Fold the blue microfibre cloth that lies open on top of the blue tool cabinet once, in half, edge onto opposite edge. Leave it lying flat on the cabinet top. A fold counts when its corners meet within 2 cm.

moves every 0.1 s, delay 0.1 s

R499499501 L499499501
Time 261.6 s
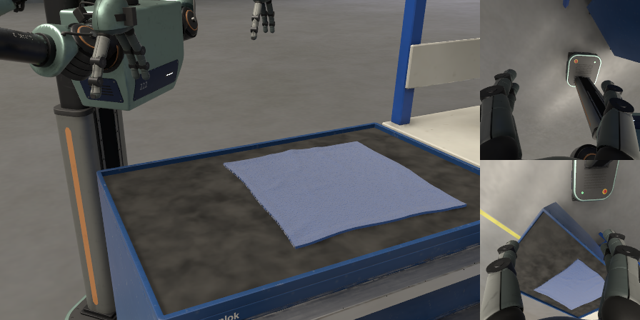C524 R440551467500600500536500593126t500425646i512574647m488574647e371525445 L514551624500600500464500407126t500575645i512426647m488426647e453482674

R499497501e500497500 L499497501
R499490501e500492500 L499491501e500491500
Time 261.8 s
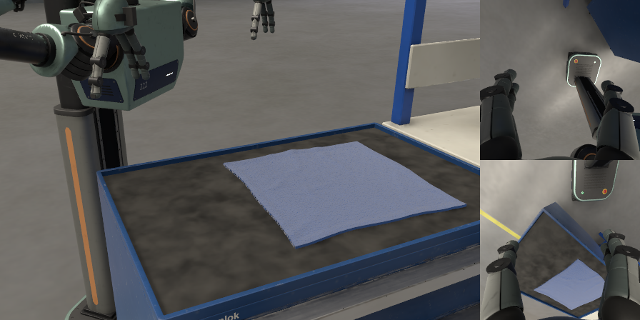C524 R440551467500600500536500593126t500425646i512574647m488574647e371525445 L514551624500600500464500407126t500575645i512426647m488426647e453482674

R499482501e500482501 L499482500e500483500
R499475501e494467507 L499475500e499477498
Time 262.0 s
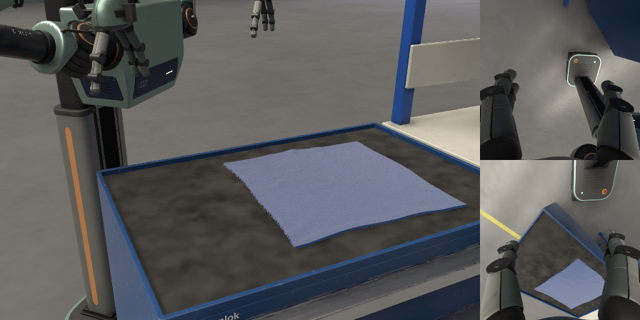C524 R440548467500600500536500593126t500425646i512574647m488574647e371524445 L514549624500600500464500407126t500575645i512426647m488426647e453481674

R500472501e490456514 L499472501e497476497
R499474501e493465509 L499474501e498477498
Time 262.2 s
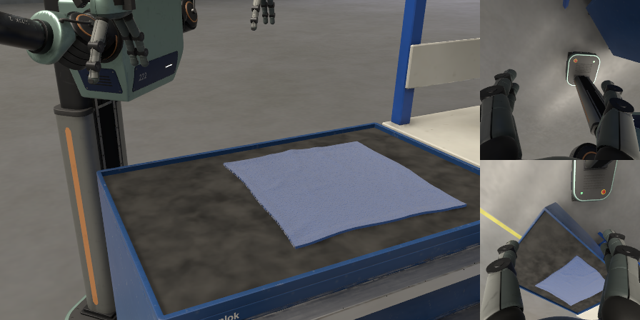C524 R440543467500600500536500593126t500425646i512574647m488574647e370517446 L514543624500600500464500407126t500575645i512426647m488426647e452476673

R499477501e499477501 L499478501e500479500
R500480501e501483498 L499481500e501481501
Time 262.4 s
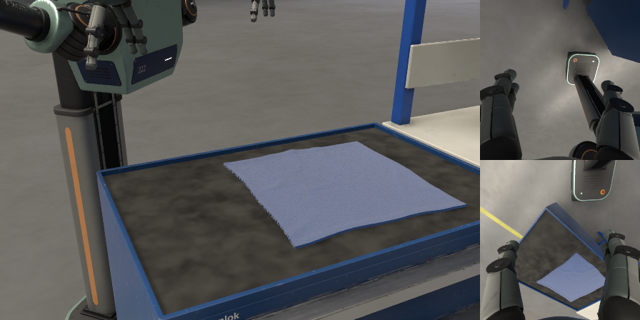C524 R440538468500600500536500593126t500425646i512574647m488574647e368508449 L513538624500600500464500407126t500575645i512426647m488426647e452470673

R500481500e503486495 L500481500e502480502
R500486500e512504485 L500486501e504483504
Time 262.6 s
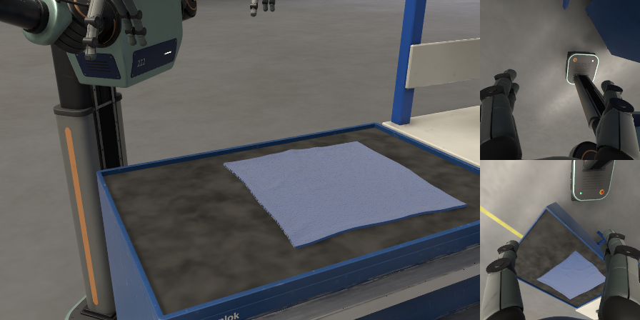C524 R440533467500600500536500593126t500425646i512574647m488574647e368504449 L514534624500600500464500407126t500575645i512426647m488426647e452466673

hold
hold
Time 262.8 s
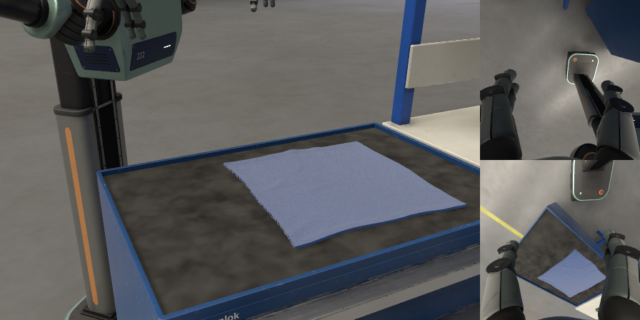C524 R440531467500600500536500593126t500425646i512574647m488574647e370504446 L514531624500600500464500407126t500575645i512426647m488426647e452462673

hold
hold
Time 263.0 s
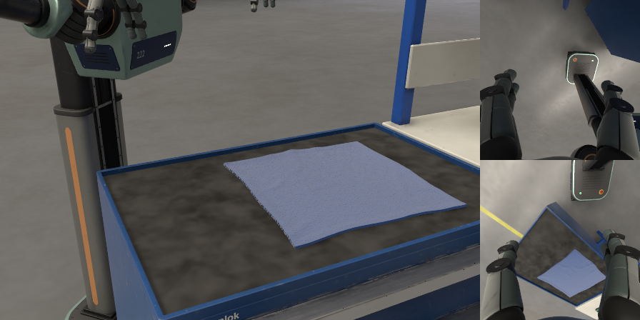C524 R440531467500600500536500593126t500425646i512574647m488574647e372506445 L514532624500600500464500407126t500575645i512426647m488426647e453462674

hold
R513504492501497497500t500506500i500494500m500494500
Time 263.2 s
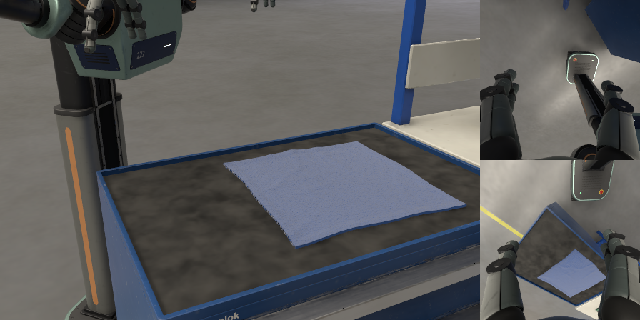C524 R440531467500600500536500593126t500425646i512574647m488574647e371505445 L514532624500600500464500407126t500575645i512426647m488426647e453462674

R528510482503495493500t500512500i500488500m500488500 L499499500
R537514475504494491500t500511500i500489500m500489500
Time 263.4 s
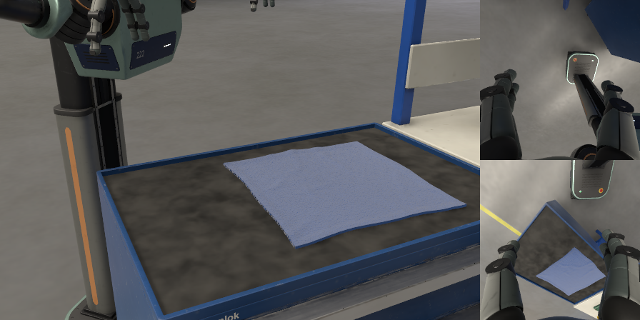C524 R444533465503600501533498594124t500429646i512570647m488570647e373506444 L513531625500600500464500407126t500575645i512426647m488426647e453462674

R541515472504495490500t500509499i500490499m500490499e524531487
R542516470503497490500t500507500i500489500m500489500e513520494
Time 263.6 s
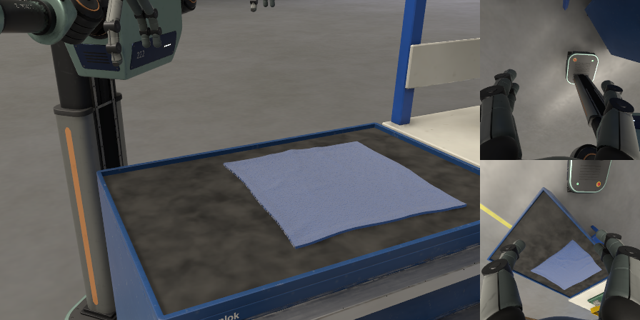C524 R452536459509599505529493595108t500437646i512562647m488562647e381518439 L514531624500600500464500407126t500575645i512426647m488426647e453462674

R539515470502498489500t500506500i500489500m500489500e517525494
R539515468502500489500t500506500i500488500m500488500
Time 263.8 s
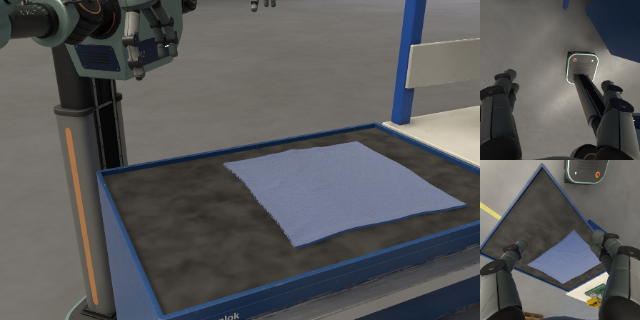C524 R461540452516598508526488596097t500441646i512555647m488555647e384522437 L514531624500600500464500407126t500575645i512426647m488426647e453462674

R538517466501502489500t500507500i500489500m500489500
R537518464501503490500t500507500i500489500m500489500
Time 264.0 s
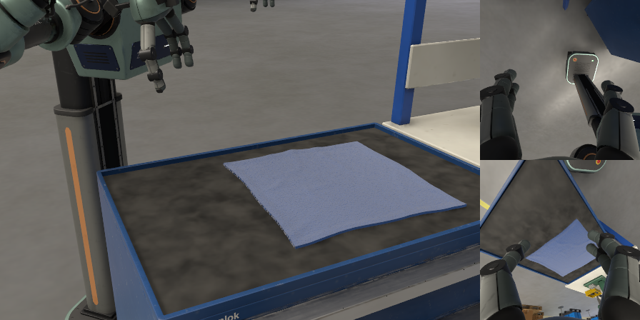C524 R470543446524597510525484595087t500445646i512548647m488548647e390531436 L513531624500600500464500407126t500575645i512426647m488426647e453462674

R534518462500504491500t500508500i500488500m500488500
R532519463500505492500t500509500i500488500m500488500
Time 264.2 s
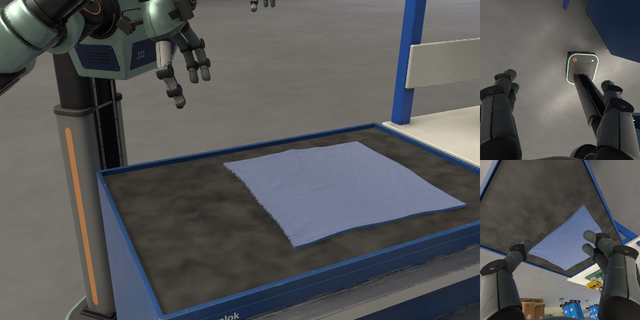C524 R478548437531595510527481595076t500449646i512542647m488542647e394537435 L514531624500600500464500407126t500575645i512426647m488426647e453462674

R531520462500505493500t500509500i500488500m500488500
R530522461499506494500t500509500i500489500m500489500
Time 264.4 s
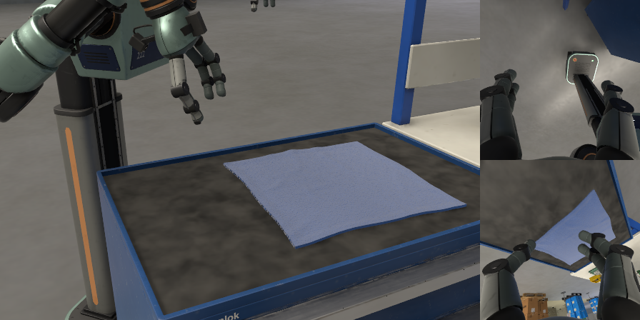C524 R484552429536593510529479593063t500454646i512535647m488535647e400544436 L514531624500600500464500407126t500575645i512426647m488426647e453462674

R529524460499507495500t500509500i500495500m500495500
R529526460499507497500t500512500i500496500m500496500
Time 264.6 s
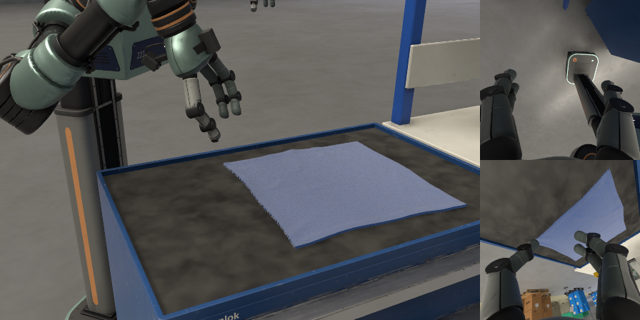C524 R491557421539592508532478592052t500460646i512528647m488528647e407550437 L514531624500600500464500407126t500575645i512426647m488426647e452462674

R528527462498507499500t500512500
R528529464498506501500t500508498i500492498m500492498
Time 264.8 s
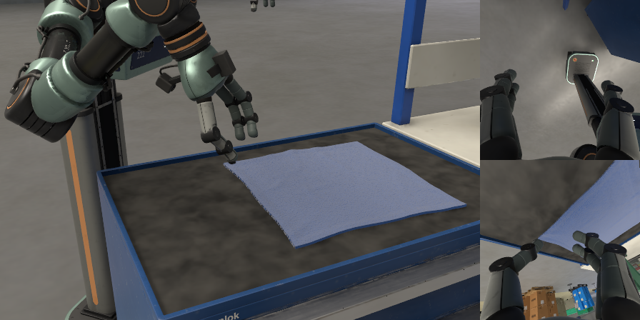C524 R497563412541591507536477591044t500467646i512527647m488527647e414555439 L514531624500600500464500407126t500575645i512426647m488426647e452462674

R529530467498505503500t500503500i500499500m500499500
R531529473497503505500t500502500
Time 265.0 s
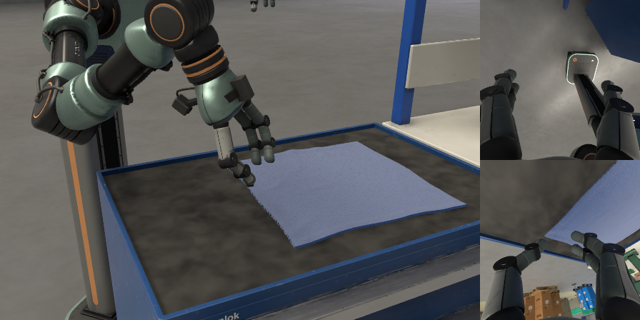C524 R503570405540592505540478589035t500472645i512523646m488523646e423558442 L514531624500600500464500407126t500575645i512426647m488426647e452462674

R532527479496501508500
R532520489496497511500
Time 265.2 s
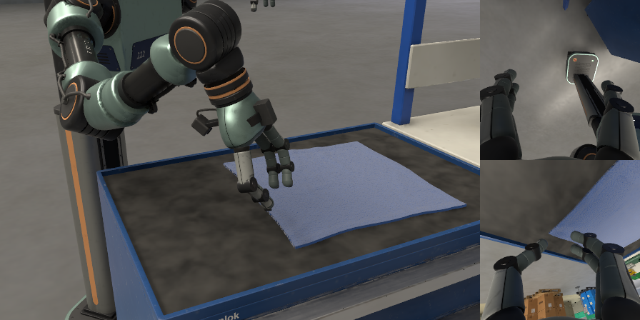C524 R509577399536593503542481589035t500472646i512525647m488525647e433558445 L514531624500600500464500407126t500575645i512426647m488426647e452462674

R528509498496494511500
R517502502497495507500
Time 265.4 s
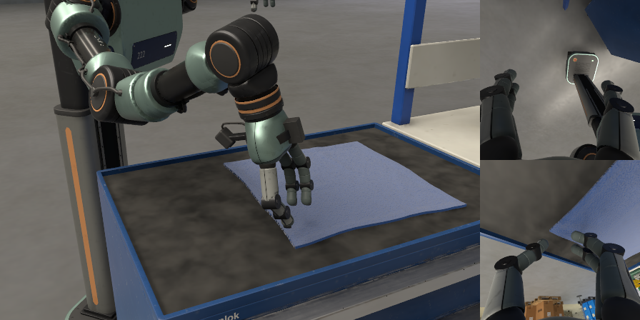C524 R516581397528596503540486591035t500473646i512525647m488525647e445553449 L514531624500600500464500407126t500575645i512426647m488426647e452462674

R505498502
hold
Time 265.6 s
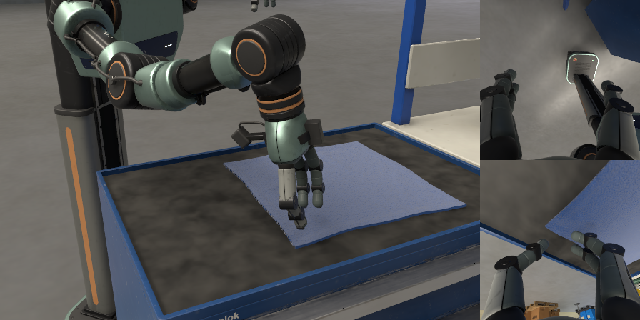C524 R519582398523597502538489592035t500473646i512525647m488525647e452548451 L514532624500600500464500407126t500575645i512426647m488426647e452462674

hold
hold
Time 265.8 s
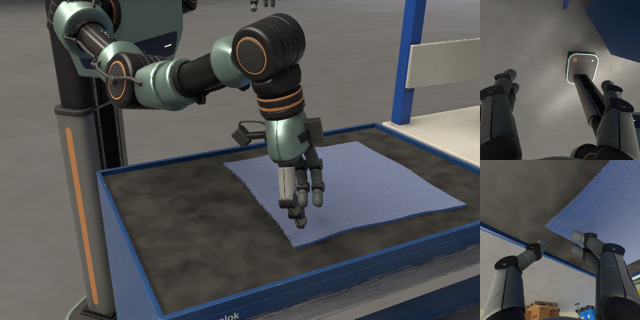C524 R519581398523597502538489592035t500473646i512525647m488525647e452548452 L513531624500600500464500407126t500575645i512426647m488426647e452462674

hold
R500498501
